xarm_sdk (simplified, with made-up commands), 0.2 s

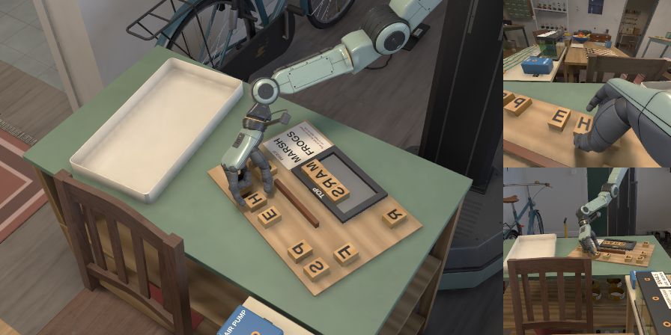R 713 -370 850, 26 42 -87, 87 -49 2, 37, tips 19 18 149, 19 95 150, 8 53 90, -13 49 80. Camera 1613 183 2130, -57 -35 -75, -46 88 -6
arm.set_servo_cartesian([712.7, -370.2, 849.7, 178.9, -29.8, 61.0])
arm.set_gripper_position(273)
arm.move_thumb(19.0, 17.7, 148.8)
arm.move_index(19.1, 94.8, 149.9)
arm.move_middle(8.3, 52.8, 89.6)
arm.move_ring(-13.4, 48.7, 79.8)

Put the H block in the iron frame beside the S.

arm.set_servo_cartesian([713.7, -370.9, 838.5, 178.7, -29.5, 60.8])
arm.set_gripper_position(223)
arm.move_thumb(19.1, 23.7, 148.8)
arm.move_index(19.1, 89.8, 149.9)
arm.move_middle(8.4, 52.8, 89.7)
arm.move_ring(-13.4, 49.1, 79.1)
